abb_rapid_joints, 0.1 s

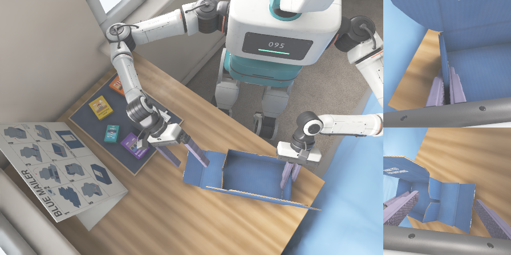R joints 83 67 -80 101 -68 56 -146, 533 -204 113, 33 63 -71, 1 -75 -66, 128. L joints 71 41 -81 121 -141 87 -102, 525 143 25, 62 2 -78, 1 -100 -1, 9. Torso joints 241. Base. Camera 712 -121 932, -35 -12 -93, -21 98 -5
T_ROB_R: MoveAbsJ [83.3,66.5,-79.5,101.2,-68.1,55.9,-145.7], vmax, fine, tool0;
T_ROB_R: g_MoveTo 128.0;
T_ROB_L: MoveAbsJ [71.4,40.7,-80.8,120.8,-141.3,87.3,-101.9], vmax, fine, tool0;
T_ROB_L: g_MoveTo 9.1;
Set_torso [240.5];
Set_base [0.0,0.0,0.0];

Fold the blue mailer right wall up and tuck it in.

T_ROB_R: MoveAbsJ [76.2,68.1,-78.5,99.1,-61.6,50.1,-154.1], vmax, fine, tool0;
T_ROB_L: MoveAbsJ [71.4,40.5,-80.9,120.7,-141.4,87.5,-101.9], vmax, fine, tool0;
T_ROB_L: g_MoveTo 6.4;
